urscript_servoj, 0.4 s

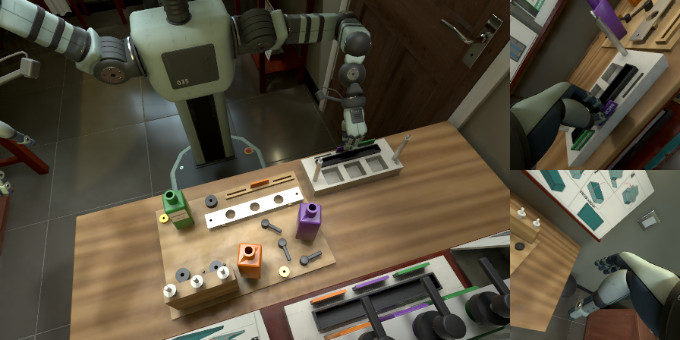R joints 170 36 40 89 77 -27 -37, 475 -329 1138, 1 1 -100, 96 -29 0, 81, tips 13 -10 103, 18 89 104, 3 90 105, -11 90 102. L joints 151 102 47 126 70 13 -71, 418 384 840, 9 -2 -100, -99 10 -9, 2, tips 13 -31 105, 19 -47 106, 5 -45 105, -8 -36 46. Torso joints 598. Base. Camera 852 -3 1536, -52 12 -84, 28 96 -3
servoj([2.9615, 0.6327, 0.6929, 1.5456, 1.3487, -0.4687, -0.6453]) # right
rq_move(0) # right
set_thumb([0.013, -0.010, 0.103]) # right
set_index([0.018, 0.089, 0.104]) # right
set_middle([0.003, 0.090, 0.105]) # right
set_ring([-0.011, 0.090, 0.102]) # right
servoj([2.6312, 1.7717, 0.8185, 2.1990, 1.2190, 0.2277, -1.2459]) # left
rq_move(247) # left
set_thumb([0.013, -0.031, 0.105]) # left
set_index([0.019, -0.047, 0.106]) # left
set_middle([0.005, -0.045, 0.105]) # left
set_ring([-0.008, -0.036, 0.046]) # left
set_torso([0.598])
set_base([0.000, 0.000, 0.0000])

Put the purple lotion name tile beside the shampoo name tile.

servoj([2.6325, 1.7728, 0.8180, 2.1993, 1.2189, 0.2276, -1.2468]) # left
rq_move(213) # left
set_thumb([0.013, -0.025, 0.105]) # left
set_index([0.019, -0.053, 0.106]) # left
set_middle([0.005, -0.053, 0.105]) # left
set_ring([-0.008, -0.035, 0.049]) # left
set_base([0.000, 0.000, -0.0002])
